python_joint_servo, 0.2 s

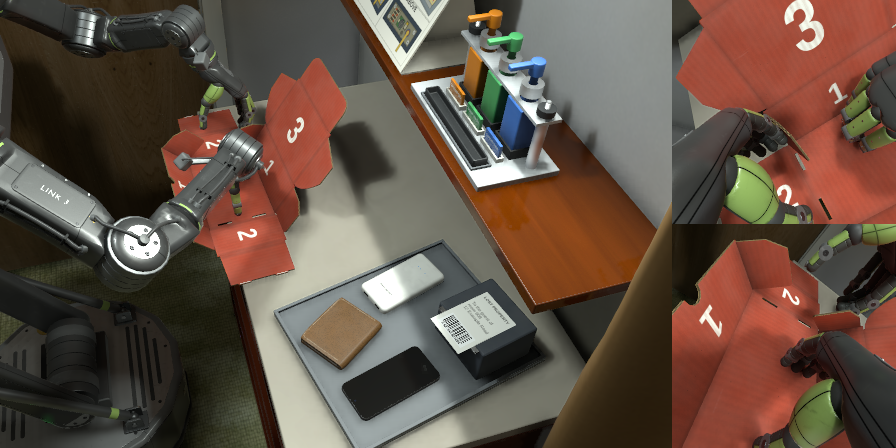R joints 49 29 -68 85 79 -56 -41, 454 -32 816, -1 1 -100, 11 99 1, 80, tips 15 -2 124, 21 93 126, 5 93 124, -12 95 122, -27 96 107. L joints 35 27 -41 106 35 -92 51, 461 110 881, -28 -17 -95, -96 -1 28, 70, tips 15 -4 124, 20 -89 125, 4 -90 125, -12 -90 122, -27 -91 108. Torso joints 465. Base. Camera 351 -1050 1781, 21 66 -72, 96 -29 1
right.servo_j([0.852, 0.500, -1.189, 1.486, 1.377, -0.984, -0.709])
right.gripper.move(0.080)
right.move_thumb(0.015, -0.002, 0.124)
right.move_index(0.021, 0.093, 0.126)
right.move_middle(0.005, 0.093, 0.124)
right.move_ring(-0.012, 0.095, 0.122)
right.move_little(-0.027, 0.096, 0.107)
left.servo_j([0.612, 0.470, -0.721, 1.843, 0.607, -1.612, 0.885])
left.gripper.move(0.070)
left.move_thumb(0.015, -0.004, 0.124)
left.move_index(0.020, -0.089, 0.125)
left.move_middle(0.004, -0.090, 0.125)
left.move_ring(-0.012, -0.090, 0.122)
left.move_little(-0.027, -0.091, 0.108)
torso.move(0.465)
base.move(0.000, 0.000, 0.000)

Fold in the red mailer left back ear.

right.servo_j([0.841, 0.493, -1.200, 1.463, 1.370, -0.980, -0.719])
right.gripper.move(0.078)
right.move_thumb(0.015, 0.001, 0.124)
right.move_middle(0.004, 0.093, 0.125)
left.servo_j([0.578, 0.420, -0.789, 1.851, 0.436, -1.524, 0.947])
left.move_thumb(0.016, -0.004, 0.124)
left.move_index(0.021, -0.088, 0.125)
left.move_little(-0.027, -0.092, 0.109)
